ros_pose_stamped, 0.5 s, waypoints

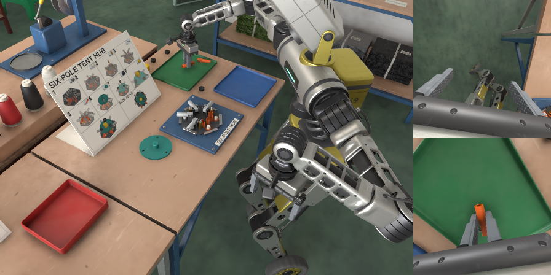R 358 -560 31, 0 0 -100, 39 -92 1, 15. L 271 377 240, 0 0 -100, 60 -80 0, 110. Base. Camera 558 859 997, -15 -68 -71, -98 18 4
right_pose: {position: {x: 0.3579, y: -0.5595, z: 0.0309}, orientation: {x: 0.980, y: 0.200, z: 0.001, w: 0.002}}
right_gripper: {position: 0.0154}
left_pose: {position: {x: 0.2712, y: 0.3769, z: 0.2402}, orientation: {x: 0.948, y: 0.318, z: -0.001, w: 0.000}}
left_gripper: {position: 0.1100}
base: {forward: 0.0000, left: 0.0000, turn_left: 0.000}

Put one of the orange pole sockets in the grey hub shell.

right_pose: {position: {x: 0.3555, y: -0.5136, z: 0.1004}, orientation: {x: 0.961, y: 0.276, z: 0.001, w: 0.003}}
right_gripper: {position: 0.0004}
left_pose: {position: {x: 0.2708, y: 0.3773, z: 0.2402}, orientation: {x: 0.948, y: 0.318, z: 0.000, w: 0.000}}
